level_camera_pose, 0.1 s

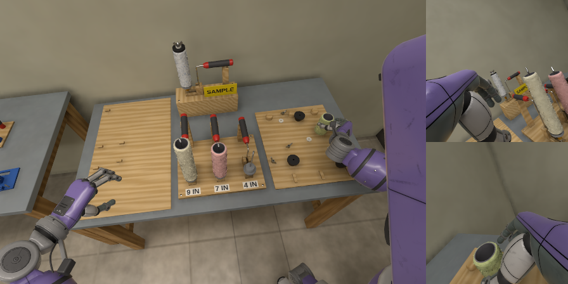R 442 764 579, -22 56 79, 96 0 27, 44, tips 15 7 124, 15 89 126, 6 43 74, -10 40 65. L -299 549 215, 31 81 50, -20 57 -79, 51, tips 15 -14 124, 24 -80 125, 6 -79 125, -10 -40 66. Base. Camera 861, -5 84 55, 100 6 0
R611691395478556579596500527044t500500500i500500500m500500500r500500500 L425637304531581550480557421051t500500500i500500500m500500500r500500500 B500500500

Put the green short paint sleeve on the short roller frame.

R610693397478556579596500527039t500504500i500497500r500500499
